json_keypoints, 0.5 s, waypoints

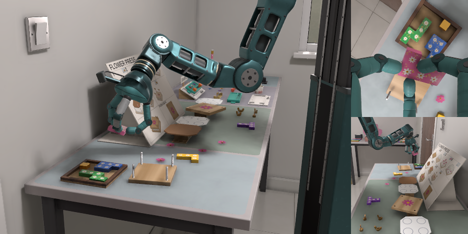R 544 134 133, 34 10 -93, -29 -94 -20, 25, tips 0 -21 136, 19 11 137, -18 10 137. Base. Camera 500 1094 449, -10 -96 -28, -100 10 1
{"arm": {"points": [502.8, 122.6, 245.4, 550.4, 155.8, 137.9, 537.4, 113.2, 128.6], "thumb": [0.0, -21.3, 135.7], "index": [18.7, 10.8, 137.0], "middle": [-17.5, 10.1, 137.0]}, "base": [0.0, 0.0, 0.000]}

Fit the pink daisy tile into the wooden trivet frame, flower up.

{"arm": {"points": [501.7, 122.8, 246.6, 547.3, 149.4, 137.7, 538.5, 120.5, 131.3], "thumb": [0.0, -12.4, 129.8], "index": [3.7, 2.8, 126.0], "middle": [-3.5, 3.1, 127.0]}, "base": [63.5, -2.4, -0.083]}
